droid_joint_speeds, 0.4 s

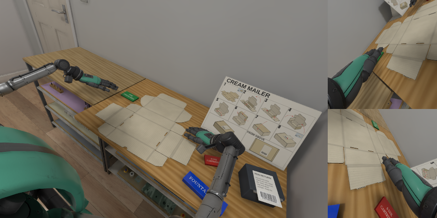R joints 40 34 -21 66 73 -67 -57, 596 -275 792, 6 6 -100, 60 79 9, 30, tips 56 104 74, 27 143 97, 4 153 102, -17 144 97, -40 123 85. L joints 16 41 -4 97 63 -61 -28, 537 302 831, 12 -9 -99, -84 53 -15, 30, tips 57 -103 74, 26 -143 97, 4 -153 102, -18 -145 98, -39 -120 89. Torso joints 256. Base. Camera 103 -330 1354, 70 36 -62, 55 -82 14

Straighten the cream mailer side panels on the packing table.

[-0.02, 0.00, 0.01, -0.01, 0.01, 0.02, -0.02, 0.69, 0.000, 0.000, 0.000, 0.000, 0.000, 0.000, 0.000, 0.000, 0.000, 0.000, 0.000, 0.000, 0.000, 0.000, 0.000, 0.18, -0.18, -0.17, -0.55, 0.40, 0.11, -0.91, 0.70, -0.002, -0.002, 0.000, 0.000, 0.000, 0.000, 0.000, 0.000, 0.000, 0.000, 0.000, 0.000, 0.000, 0.000, 0.000, 0.000, 0.000, 0.000, 0.000]
